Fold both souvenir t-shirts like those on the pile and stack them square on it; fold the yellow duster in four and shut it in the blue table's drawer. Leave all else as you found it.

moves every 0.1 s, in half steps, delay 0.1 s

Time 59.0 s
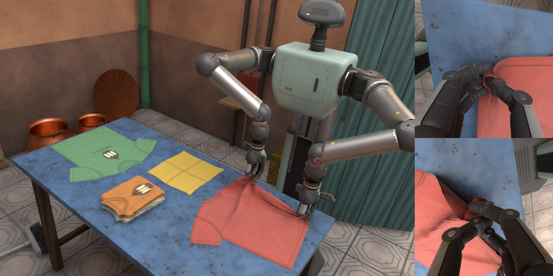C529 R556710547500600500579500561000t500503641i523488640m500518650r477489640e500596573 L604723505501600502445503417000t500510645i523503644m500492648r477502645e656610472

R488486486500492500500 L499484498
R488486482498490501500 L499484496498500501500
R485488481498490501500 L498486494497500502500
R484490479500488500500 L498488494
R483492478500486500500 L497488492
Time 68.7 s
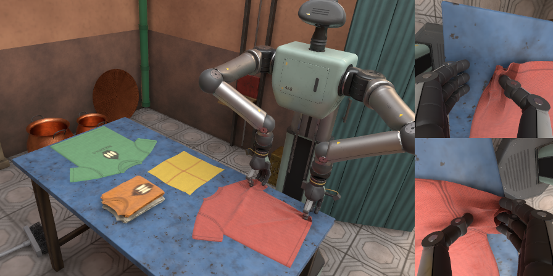C529 R563724557497600498578504562036t500474644i523532646m500528646r477526646e504611570 L610724510498600497444497417046t500533645i523469647m500469647r477469647e660612473

R505498508 L507496510
R507494507 L507494510
R506490506t500499500 L507492510
R504488507 L505488508
R501484504 L503484505
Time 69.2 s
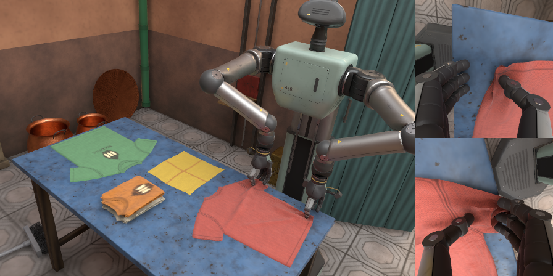C529 R565723558497600498578504562033t500475644i523530646m500526646r477524646e504611569 L612723512498600498444497417046t500533645i523469647m500469647r477469647e661612473

R498482501t500496501i500498500m500502500r500504500 L501482502
R497478499t500493501i500501500m500505500r500507500 L500480500
R497474499 L498476501
R494470499 L497472499
R493470497 L498472497
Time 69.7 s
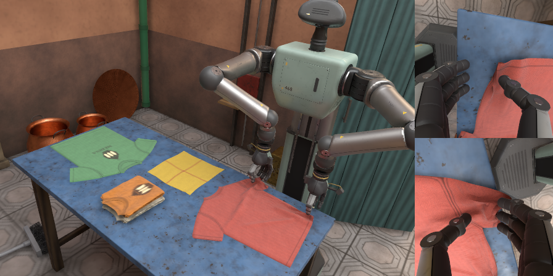C529 R565718558497600498578504562042t500470645i523530646m500529646r477530646e504607569 L613718512498600498444497417046t500533645i523469647m500469647r477469647e662609473

R496480498 L500482500
hold
L499498503
hold
R497498502 L498496501
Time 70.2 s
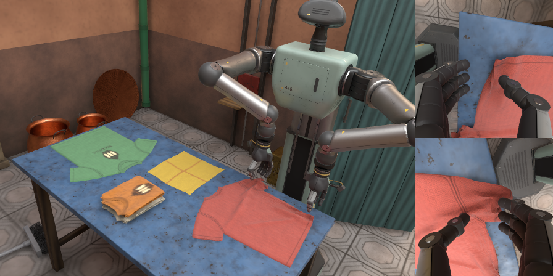C529 R564714557497600498578504562045t500468645i523531646m500531646r477531646e503604570 L612714512498600498444497417046t500533645i523469647m500469647r477469647e663607472

R490492499500504500500 L497492495499496498500
R482484498499506498500e484480515 L493486490499492498500
R473478496499508498500 L491480487500490500500e502480499
R468476495501510497500 L490476485502488499500
R464474493502512499500 L488476482502486499500
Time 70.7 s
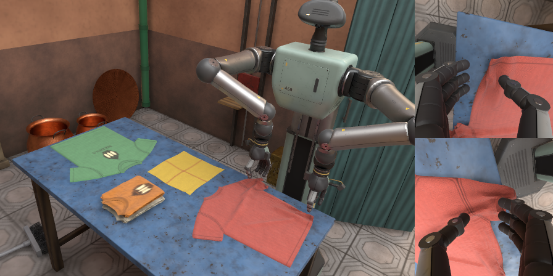C529 R560711556498600498581503559045t500468645i523531646m500531646r477531646e500600573 L611712510498600498448497414046t500533645i523469647m500469647r477469647e663604472

R463472491502512499500 L490476481502486499500
R459470489501514497500 L489474476502486499500
R457474490501514497500 L489476476502484499500
R453480490502516499500 L487478473502484499500
R452486489500518500500 L487482473502482499500
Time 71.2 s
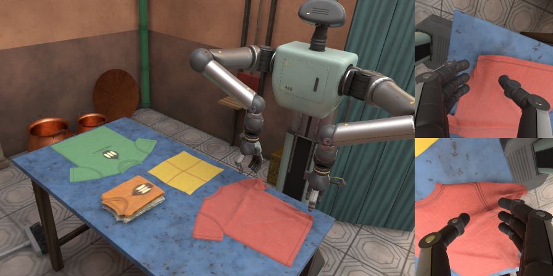C529 R549704553500600499588501548045t500468645i523531646m500531646r477531646e492594583 L608705503499600499461499408046t500533645i523469647m500469647r477469647e665600473

R451488487500520500500 L487484473500478500500
R449488488500522500500 L487486473500476500500
R447488489500524500500 L487488470500474500500
R446490487499524498500 L487490470499472498500
R445490486499522498500 L487490470499472498500
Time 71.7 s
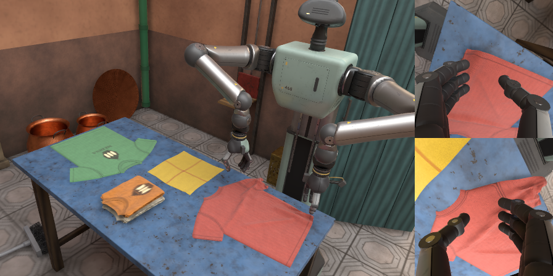C529 R535701549500600500595500530045t500468645i523531646m500531646r477531646e487592592 L604701495500600501481500402046t500533645i523469647m500469647r477469647e666598473

R446492487500522500500 L487490470498472501500
R448492486498522501500e495492518 L489492469498472501500
R448492486498522501500 L492492469500474500500e497492499
R451492487500522500500 L491492472500476500500
R451494487500522500500 L490492471498476501500
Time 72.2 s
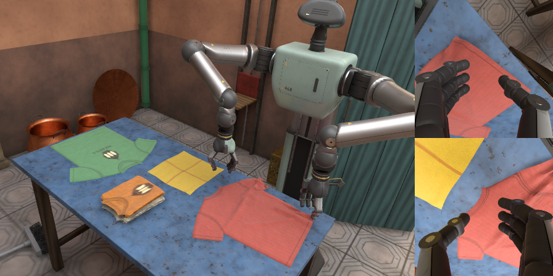C529 R520699545500600499600500509045t500468645i523531646m500531646r477531646e483590600 L601699486500600500507500400046t500533645i523469647m500469647r477469647e666597473

R452496489500520500500 L492496474500476500500
R453494490500520500500 L492496474500476500500
R457496490500518500500 L492496477500478500500
R460496490498518501500 L493496478500480500500
R464496493500516500500 L497496481499482498500
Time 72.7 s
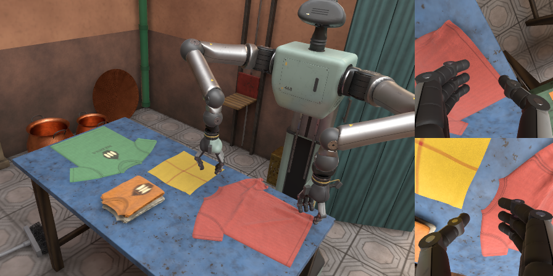C529 R506698541500600500599500490045t500468645i523531646m500531646r477531646e482590603 L599698478500600500529501404046t500533645i523469647m500469647r477469647e665596473

R467498493500514500500 L497496481497482499500
R471498493500512500500 L496498483498484501500
R477498494500510500500 L497498488500488500500
R487498499
L500498500
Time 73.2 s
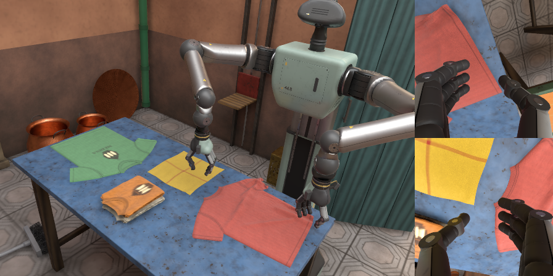C529 R497698539501600500597499477045t500468645i523531646m500531646r477531646e482591604 L597698473500600500544500410046t500533645i523469647m500469647r477469647e664597473

hold
hold
Lt500502501i500496501m500498500r500496500
Lt500512504i500483502m500487503r500479502
Lt500524504i500457498m500472503r500452496
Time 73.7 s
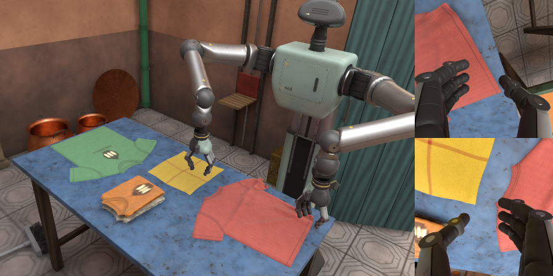C529 R497698539500600500597499477045t500468645i523531646m500531646r477531646e482591604 L597698472500600500544500410049t500534645i523467647m500468647r477467647e664597473

Lt500533501i500444489m500465500r500441487
Lt500530498i500455486m500470497r500458486
Lt500521497i500469484r500479489
Lt500513497i500484489r500489491
Lt500508497i500491493r500491492
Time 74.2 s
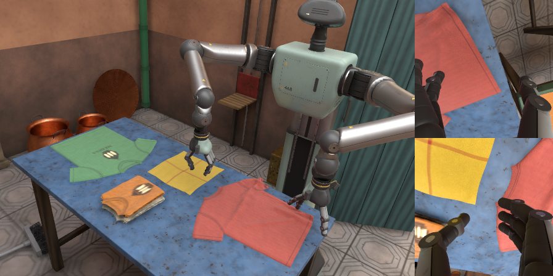C529 R497698539500600500597499477045t500468645i523531646m500531646r477531646e482591604 L597698472500600500544500410126t500571647i523403634m500427647r477406636e664597473

Lt500503498
Rt500497501i500504501m500502501r500504501 Lt500501499r500496497
Rt500487503i500519502m500513503r500518503 Lr500499500
Rt500476504i500546498m500528504r500540500 Lr500499500
Rt500466501i500559487m500536500r500561485
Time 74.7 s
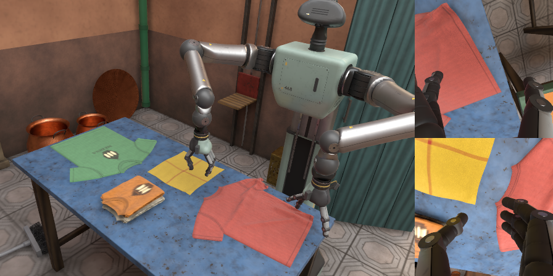C529 R497698539500600500597499477060t500461647i523542649m500539649r477542649e482591604 L597698472500600500544500410126t500575645i523398629m500426647r477397629e664597473

Rt500469498i500543486m500530497r500546485
Ri500524487r500530483
Rt500487496i500515489r500514490
Rt500492497
Rt500496498
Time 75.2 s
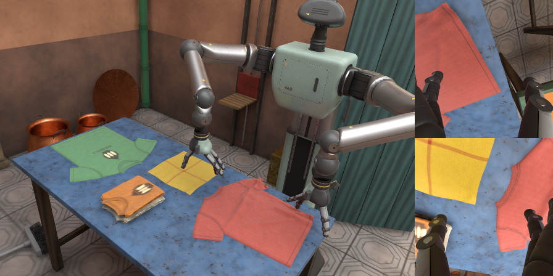C529 R497698539500600500597499477126t500427646i523599632m500573647r477601630e482591604 L597698472500600500544500410126t500575645i523398629m500426647r477398630e664597473

R501498497498500501500t500502499m500497499 L500498500500498500500t500497500m500503500
R501498487t500506500m500493500 L496500498500496500500t500493500m500507500
R502500482498500501500t500509500m500491500 L491500494500496500500t500490500m500509500
R502500477497498502500t500510500m500490500 L490500492500496500500t500489499m500510499
R502500474496498501500t500510500m500490500 L490500492500494500500t500491499m500510499
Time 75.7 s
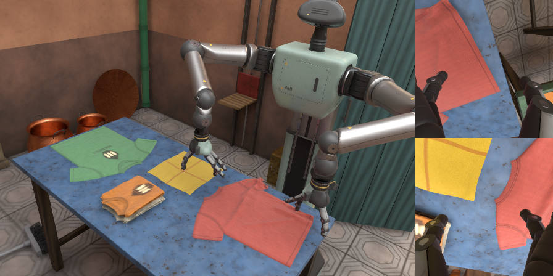C529 R497698536500600498597500477115t500433645i523603629m500565647r477603629e482591603 L596698471500600500546500411114t500567645i523398629m500435647r477398630e663597473

R504500473t500508499m500490499 L488500493500492500500t500492500m500510500
R505500471496498501500t500506499m500490499 L486500490498492501500t500494500m500510500
R502500467494498502500t500506500m500489500 L486500490498494501500t500494500m500511500
R504500466494498502500t500507500m500489500 L486502490500492500500t500493500m500511500
R503502465t500508500m500488500e513500472 L485504488500492500500t500492500m500511500
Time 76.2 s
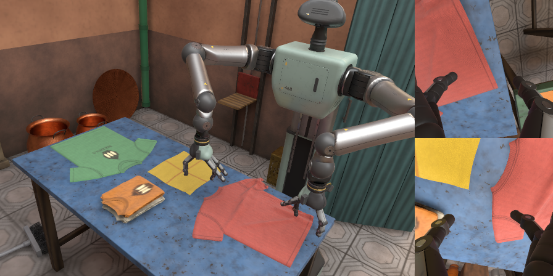C529 R498698527499600494598500479088t500443645i523603629m500549646r477603629e484592598 L592699468500600500552500415087t500556645i523398629m500451647r477398630e660597472

R503504465496498501500t500509500m500488500 L485504488500492500500t500492500m500511500e476496499
R504504462494498502500t500509500m500489500 L483504489500490500500t500492500m500512500e476500499
R504504462494498502500t500509500m500489500 L482504488498490501500t500491500m500512500e474504500
R505506463494498502500t500509500m500488500 L483508489500490500500t500491500m500512500e476506499
R505506461494498502500t500508500m500495500 L482508488500490500500t500491500m500505500e476510499
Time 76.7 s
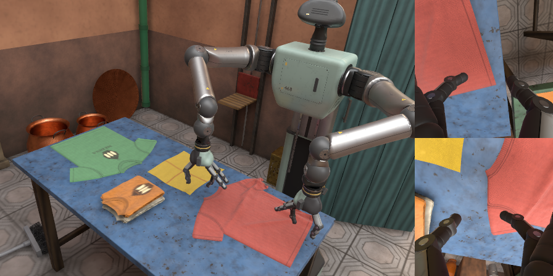C529 R499700516498599490598500480060t500455645i523603629m500532647r477603629e488593590 L587700464500600500560500420060t500546645i523398629m500468647r477398630e655598472

R505508461494498502500t500509500m500495500 L485510488500490500500t500491500m500505500e478514500
R505506461491498501500t500510500 L485508488498490501500t500490500e475506502
R505510461492498503500t500511500 L485510488498490501500t500489500e477508501
R506510462494498502500t500503499m500496499 L483510489500490500500t500499499m500503499
R506512462494496502500t500510497i500496503m500483495r500498502 L483512489500490500500t500496499i500502502m500508498r500501501
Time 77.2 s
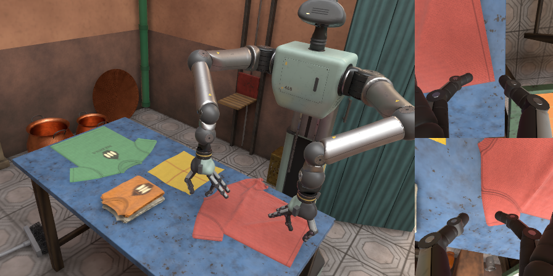C529 R500703504497599484598500482040t500468645i523603629m500525646r477603629e491596584 L583704460500600500567500426040t500532645i523398629m500475647r477398630e649600472

R504510462494498502500t500503499i500500501m500501500r500499500 L485510488500490500500t500497500i500499500m500499500r500500499
R506512462494498502500t500501500m500502501 L487512492500490500500t500495500m500498501
R506510462493498500500t500501501i500502498m500508502r500502498 L486512490498490501500t500495500
R506512465493498500500t500502501m500504501r500502498 L486512490498490501500t500497499i500501500m500505499r500498498
R507512467494498502500 L487512492500490500500t500498500i500499499m500499500r500496496
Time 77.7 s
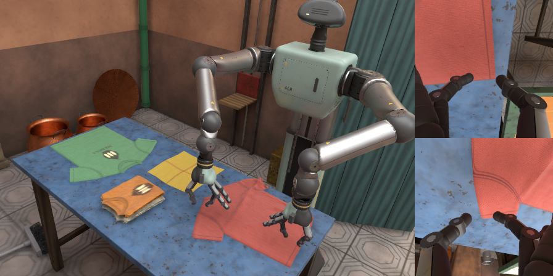C529 R501706493497598479599499484034t500472644i523602629m500523646r477599632e496601577 L579707457500600500574500433035t500528645i523399630m500476647r477401633e644603473

R505512468494498502500 L488512493500492500500i500497497r500496496
R506512470494498502500 L490512492500492500500i500497498
R506512472494498502500r500503498 L490512492499492498500i500496497
R506512472494498502500 L491514494499494498500i500498498
R504516473496498501500r500504496 L492514496498494501500r500496496
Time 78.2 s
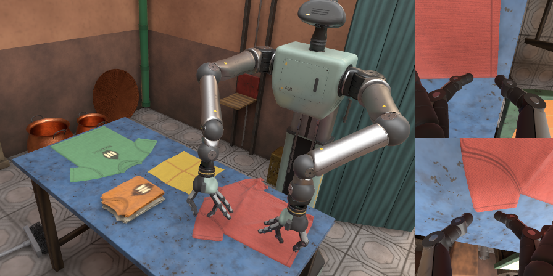C529 R503710484496596474599500487034t500473645i523602629m500525646r477599632e501605571 L575711454500600500579500439034t500527645i523397629m500475647r477402633e639606474

R505518478496498501500r500503497 L492514496498494501500
R505516478 L494516494500494500500i500498498
R506516480496500501500 L493516497500496500500
R505516482 L493514497500496500500r500494494
R503516486497498502500 L496512498500496500500
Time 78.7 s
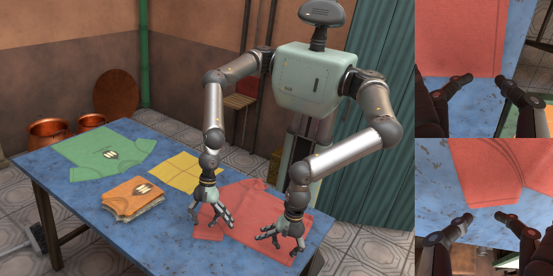C529 R504716477497596471599500488034t500473645i523602629m500525646r477602629e507611567 L573716452500600500582500443034t500527645i523399631m500475647r477402633e635609475

R504514488 L497510499r500496496
R503508493497500499500 L497506499498498501500r500496496
hold
Lr500496496
R502498503
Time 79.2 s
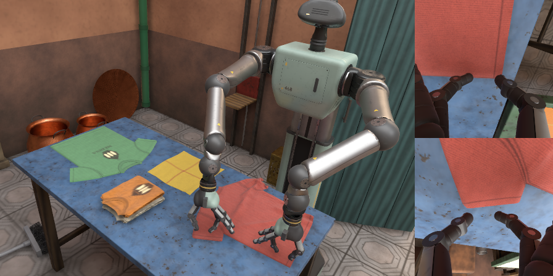C529 R505718474497595469599500488034t500473645i523602629m500525646r477602629e510614564 L572718451500600500583500444034t500527645i523399631m500475647r477402633e634611475

hold
R502500503 L499500503
R501502504 L500502500r500496496
R501504504 L500502500501500502500
R502506506 L499502498
R503508505499498498500 L499506498501500502500
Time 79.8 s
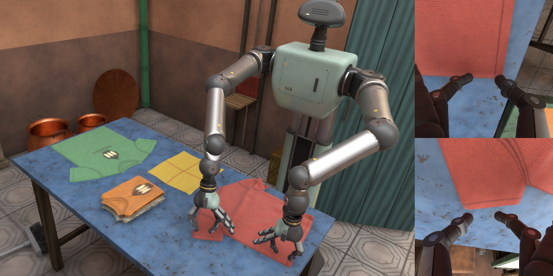C529 R505719474497595469599500488034t500473645i523602629m500525646r477602629e511614564 L572719450499600500583501444034t500527645i523399631m500475647r477402633e634612475

R503508505 L500508500501500502500r500494494
R502508506 L500508500502500503500
R501508504 L500508500r500496496
R501510504499500498500 L501508502501500502500r500496496
R501510504 L499508503
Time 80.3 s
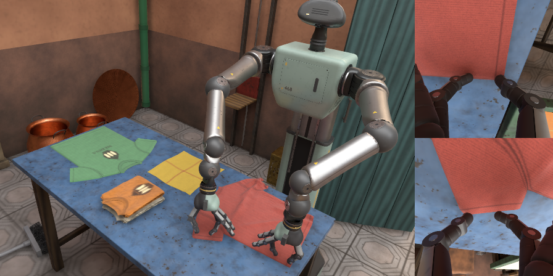C529 R506722474498595468599499489034t500473645i523602629m500525646r477602629e511616565 L572722450497600502583504444034t500527645i523399631m500475647r477401633e634614475

R501508504 L499508503r500496496
R502506503500500500500 L501508504
R499504503 L502506503
hold
Lr500496496
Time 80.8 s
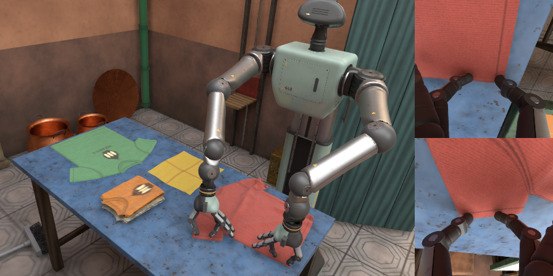C529 R506725474498595468599498489034t500473645i523602629m500525646r477602629e512618564 L572723449497600502583504444034t500526645i523399631m500475647r477402633e633615476

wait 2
R502502503
R502504503 Lr500494494
hold
R499500503 Lr500496496
Lt500501501r500496496
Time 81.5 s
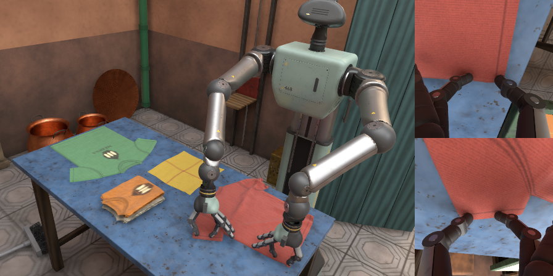C529 R506725474498595468599498489034t500473645i523602629m500525646r477602629e512619564 L572723449497600502583503444034t500526645i523399631m500475647r477401632e633615476

hold
Lr500496496
R499502503501500502500
R499504503501502504500
Rt500499500
R502502503 Lr500496496
hold
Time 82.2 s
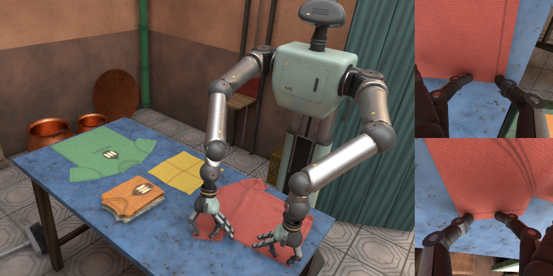C529 R506726474496595469599500488033t500474645i523602629m500525646r477602629e513619564 L572723449497600502583503444034t500526645i523399631m500475647r477402633e632615476

hold
Rt500500501m500499500 Lt500499500i500498498m500502500
Rt500504500m500496500 Lt500495500m500505500
Lm500505500
Rt500505500m500496500 Lt500495500m500505500
Rt500505500m500496500 Lt500495500m500505500
Rm500496500 Lm500505500
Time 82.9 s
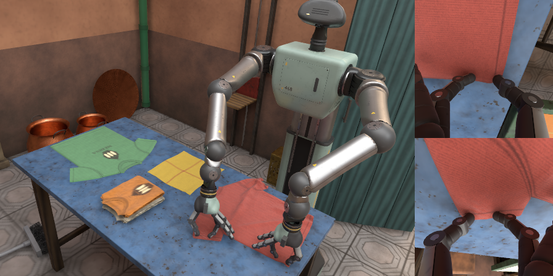C529 R506726474496595469599501488028t500476645i523602629m500521646r477602629e513619564 L572723449497600502583503444026t500523645i523399631m500480647r477402633e632615476

Rt500505500m500495500 Lt500496500m500505500
Rt500505500m500495500 Lt500496501m500505500
Rt500505500m500495500 Lm500506500
Rt500505500m500495500 Lt500496501m500506500
Rt500505500m500495500 Lt500495500m500506500
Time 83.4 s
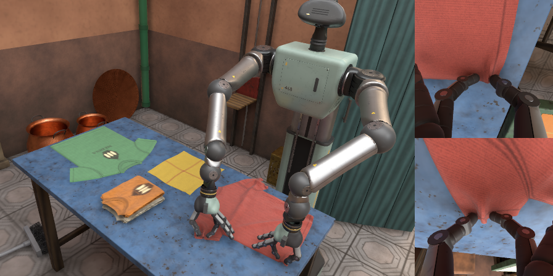C529 R506725474496595469599501488017t500482645i523602629m500516647r477602629e513619564 L572723449497600502583503444013t500518645i523399631m500487647r477402633e633615476

Rt500505500m500495500 Lt500495500m500506500
Rt500505500m500495500 Lt500495500m500506499
Rt500505500m500494500 Lt500495500m500507499
Rt500505500m500494500 Lt500496500m500506499
Rt500505500m500494500 Lt500500501m500507499
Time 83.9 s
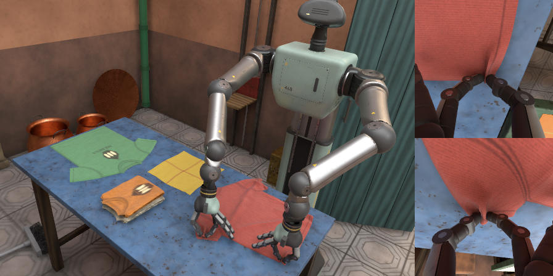C529 R506725474496595469599501488005t500487645i523602629m500510647r477602629e513619564 L571723449497600502583504444001t500512645i523399631m500493647r477402633e633615476

Rt500505500m500493499 Lt500496498i500499499m500508496r500496496
Rt500506500m500497499 Lt500491496i500501501m500514493r500499499
Rt500504498m500494497 Lt500487495i500505504m500519490r500502502
Rt500508496i500499502m500487494r500497502 Li500507505r500504503
Rt500511494i500496503m500480491r500494505 Lt500488495i500507505r500505503
Rt500513494i500494505m500479490r500494505 Li500507505r500505503
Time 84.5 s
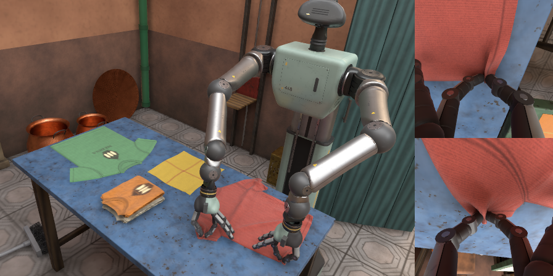C529 R506725474496595469599500488001t500490646i523602629m500508648r477601631e513619564 L571723449497600502583504444000t500511645i523406636m500494647r477406636e633615476

Ri500494505r500494505 Li500507504r500507504
Ri500494505r500494505 Li500507504r500507504
Ri500493505r500493505 Li500506504r500507504
Ri500493504r500493504 Li500507504r500507504
Ri500493504r500493504 Li500505503r500506503
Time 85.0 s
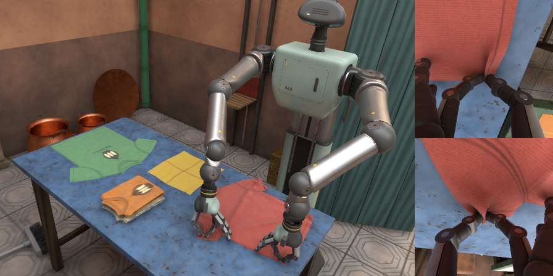C529 R506725474496595469599500488000t500490645i523592637m500508648r477591638e513619564 L571723449497600502583504444000t500511645i523415642m500494647r477416642e633615476

Ri500493504r500493504 Li500502501
Ri500494504r500493504 Li500501500r500503501
Ri500494503r500493504 Lr500502501
Ri500494503r500494503 Li500501500
Ri500493503 Li500502501
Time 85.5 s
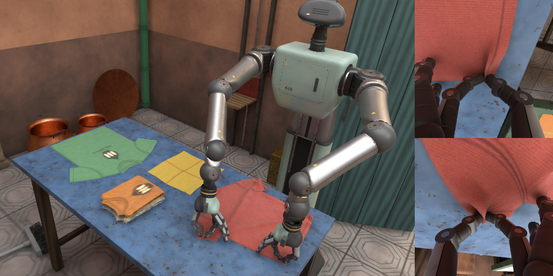C529 R506725474496595469599500488000t500490645i523584642m500508648r477581644e513619564 L571723449497600502583504444000t500511645i523420644m500494647r477422645e633615476

Ri500495503 Li500503501
hold
Ri500495503
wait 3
R499498503 L501500502
R498492501498500501500 L500494500497500499500
R496484501497500502500 L499488498496500501500
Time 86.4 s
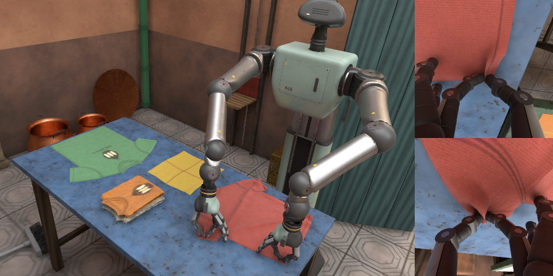C529 R506725474497595469599499488000t500490645i523582643m500508648r477578645e513619564 L571723449497600502583504444000t500511645i523423645m500494647r477422645e633615476

R496478501494500502500t500510496m500484493r500499500 L499484498496500501500
R497476499494500502500t500507497i500499500m500488495r500501500 L497482499493500500500
R497480499496500501500i500502499r500503498 L496482498493498500500
R494486499496500501500i500504498r500505498 L494488494494498502500
R492490496493502500500i500504498r500504498 L495492492494500502500
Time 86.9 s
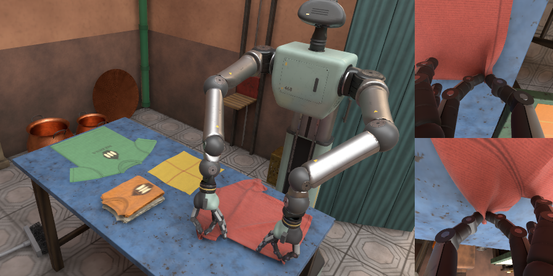C529 R505720473496593465599500488001t500490646i523579644m500508648r477579644e509616566 L571720448497600496583501445000t500511645i523423645m500494647r477422645e634613475

R493494493491502501500i500503498r500503498e498498504 L493494493
R490496492489502502500i500503499r500502499 L492496491495500503500
R490494492489500502500i500502499 L491496489495500503500
R490496492491500501500 L492496488495500503500
R488496489491502501500 L490496488495500503500
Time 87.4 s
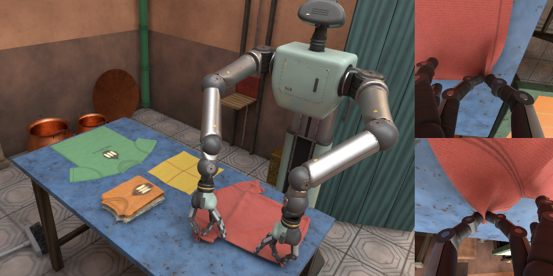C529 R502719470494590457599500487001t500490646i523584642m500508648r477584642e506615568 L568719444494600492583500445000t500511645i523423645m500494647r477422645e634612475

R488496489491502501500 L491498487495500503500
R490496488491502501500 L491498487495500503500
R490498488491502501500 L491498487495500503500
R489498491491502501500 L490498488495500503500
R489498491494500502500 L491496487e480498506
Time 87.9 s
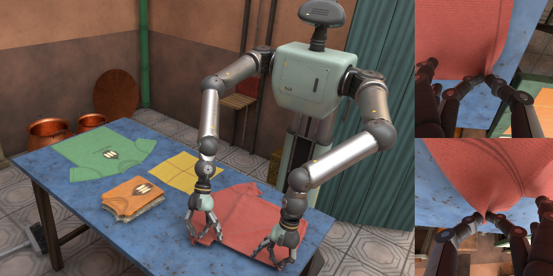C529 R499719466493586450599500485001t500490646i523584642m500508648r477584642e506617569 L565718440491599488583501445000t500511645i523423645m500494647r477422645e632613476

R490498492496500501500 L493496490496500501500
R494498494496500501500 L493498493
R498498497 L496500498498500501500
hold
hold
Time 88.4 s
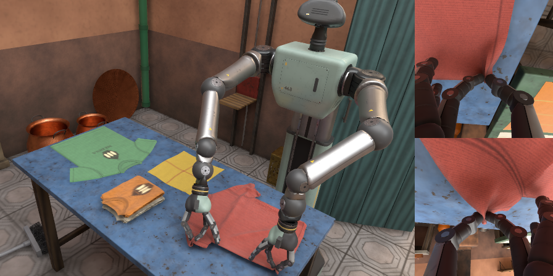C529 R497719463492585447599500485001t500490646i523584642m500508648r477584642e507619569 L563718437490598485583500445000t500511645i523423645m500494647r477422645e630612476

R501498504
hold
hold
R502492506500502500500 L502496503
R504486507500504500500 L503494505
R504482507499504498500 L504492507499500503500
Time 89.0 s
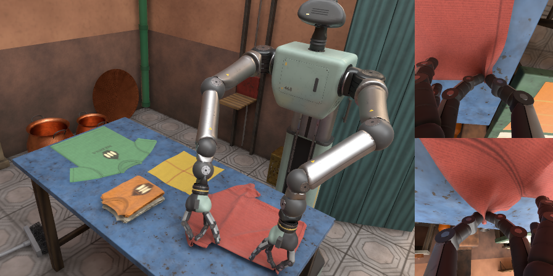C529 R497718464492585448599500484001t500490646i523584642m500508648r477584642e506619569 L564718437490598485583500445000t500511645i523423645m500494647r477422645e630612476

R504480509501504497500 L504492507
R505478511502506499500 L505492508499500503500
R507478510502506499500 L505492508499500503500
R509478513502506496500 L505492508499502503500
R508476516502506496500 L505490508499502503500
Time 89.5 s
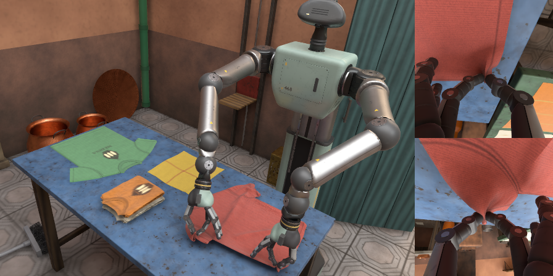C529 R498713466491585449598499480001t500490646i523584642m500508648r477584642e504615570 L565717439488598485583502445000t500511645i523423645m500494647r477422645e634611475

R508476516502506499500 L507490510499500503500
R511478517502506499500 L508492512499500503500
R512474518502508496500 L509492513498500504500
R514474522504510495500 L510490512498500504500
R518472527505510497500 L510490515499502503500
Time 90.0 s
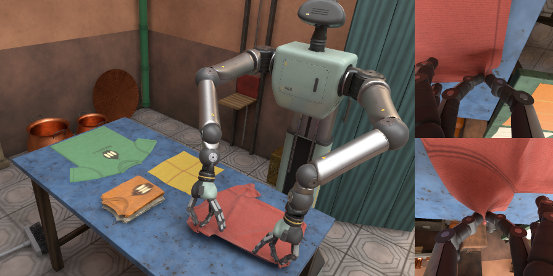C529 R501707470490587451596496473001t500490646i523584642m500508648r477584642e500610573 L566715441485598484583504444000t500511645i523423645m500494647r477422645e640610474

R519472528505510497500e493480507 L510490515501502504500
R520474530504510495500e493476507 L511490517
R522478533504510495500e493482507 L513492516499500503500
R520482535504510495500 L511492517498500504500
R519488533507510496500 L511496517
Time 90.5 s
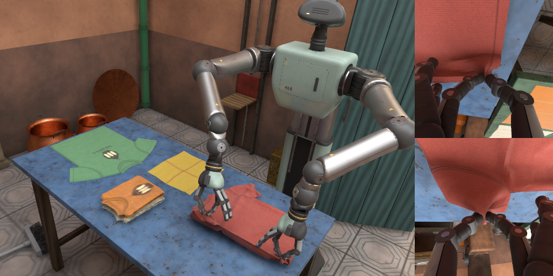C529 R506700477488589456593494464001t500490646i523584642m500508648r477584642e497604576 L569713445481597484582506443000t500511645i523423645m500494647r477422645e646608473

R522490533507512496500 L509496518499500503500
R522490533504514495500 L509494518
R520492535504514495500 L511496517499500503500
R523494535505514497500 L511496517
R523496535505514497500 L511498517501502502500
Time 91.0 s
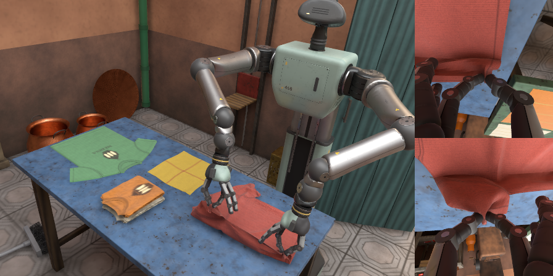C529 R512699486487591461588492452001t500490646i523584642m500508648r477584642e495603579 L572712449479596483582508443000t500511645i523423645m500494647r477422645e652608472

R523498535504516495500 L509498518
R521504536504516495500 L511500517
R523508535504516495500 L510500515
R523510535504516495500 L508502516501500502500
R520512535504516495500e501504497 L509502518
